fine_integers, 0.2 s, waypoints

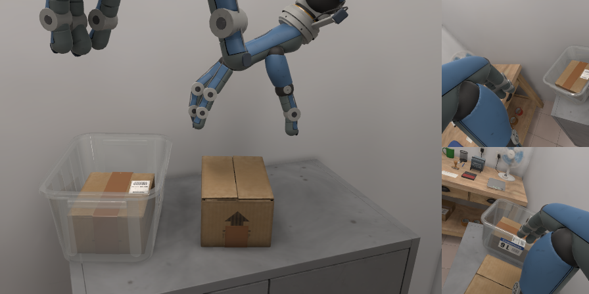R 709 -374 250, -3 22 -97, 88 46 8, 154, tips 26 -23 193, 37 173 195, 7 174 197, -22 175 190. L 654 45 490, 0 0 -100, -100 0 0, 154, tips 26 17 196, 37 -167 198, 7 -168 200, -22 -169 194. Camera 375 489 581, 38 -84 -39, -91 -42 3
70869,-37425,24955,-15362,-25615,-2627,15360,2641,-2338,19282,3701,17319,19512,696,17361,19658,-2203,17477,19040,65394,4488,48983,22204,-22203,-77,15360,2644,1729,19639,3710,-16705,19850,707,-16766,19956,-2207,-16857,19366

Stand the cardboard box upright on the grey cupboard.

69565,-36687,26476,-15172,-25533,-2555,15269,2694,-2381,19292,3701,17307,19517,706,17325,19731,-2189,17420,19075,65395,4441,48995,22227,-22212,-23,15360,2644,1729,19639,3710,-16705,19850,707,-16766,19956,-2207,-16857,19366
